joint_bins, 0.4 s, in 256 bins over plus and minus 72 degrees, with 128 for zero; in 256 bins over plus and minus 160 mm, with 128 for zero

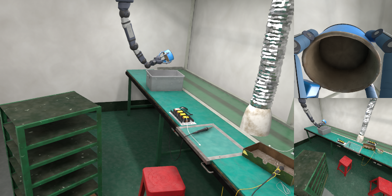R joints -14 13 33 5 67 51, 499 105 378, 90 18 40, -12 -78 62, 122, tips 0 -68 147, 64 -2 147, 0 70 148, -74 -2 147. Torso joints 631. Base. Camera -175 -2510 849, 17 92 -34, 99 -16 6

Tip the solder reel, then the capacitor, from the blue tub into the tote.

126 132 118 136 137 135 182 128 128 128 128 128 128 127 129 128 128 128 128 128 128 128 128
